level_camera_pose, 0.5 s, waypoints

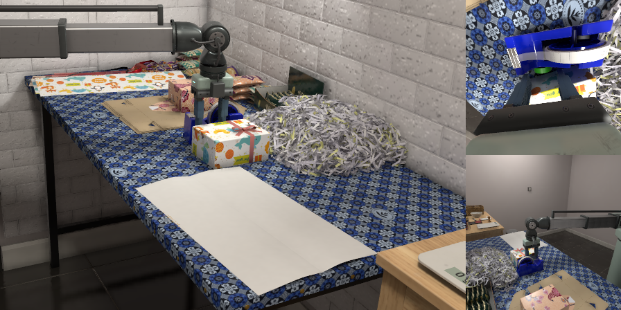R -27 530 1527, 0 100 0, 92 0 39, 52. Camera 597, 2 37 93, 100 -6 0
R493632632500600500592500539052

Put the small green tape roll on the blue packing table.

R493642632
